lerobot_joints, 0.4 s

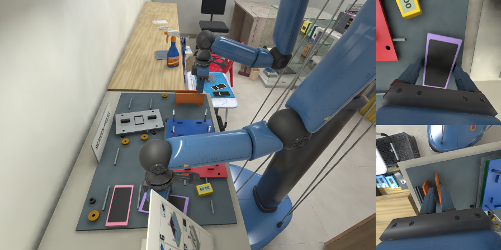R joints 3 -15 121 0 -106 -4, 337 -229 101, 0 0 -100, -1 100 0, 18. L joints 9 12 78 -1 -93 -22, 488 284 25, -6 1 -100, 22 97 -1, 81. Torso joints 790. Base. Camera 470 555 593, -9 -73 -68, -100 6 6
{"right_j1.pos": 3.2, "right_j2.pos": -15.1, "right_j3.pos": 120.8, "right_j4.pos": 0.2, "right_j5.pos": -105.6, "right_j6.pos": -3.6, "right_grip.pos": 19, "left_j1.pos": 9.1, "left_j2.pos": 11.8, "left_j3.pos": 77.9, "left_j4.pos": -1.0, "left_j5.pos": -93.3, "left_j6.pos": -22.0, "left_grip.pos": 86, "t1.pos": 790.2, "forward.pos": 0.0, "left.pos": 0.0, "turn_left.pos": 0.0}

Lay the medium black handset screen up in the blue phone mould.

{"right_j1.pos": 3.2, "right_j2.pos": -15.1, "right_j3.pos": 120.8, "right_j4.pos": 0.2, "right_j5.pos": -105.6, "right_j6.pos": -3.6, "right_grip.pos": 19, "left_j1.pos": 9.1, "left_j2.pos": 11.8, "left_j3.pos": 78.1, "left_j4.pos": -1.0, "left_j5.pos": -93.4, "left_j6.pos": -22.0, "left_grip.pos": 65, "t1.pos": 790.2, "forward.pos": -0.1, "left.pos": -0.2, "turn_left.pos": 0.0}
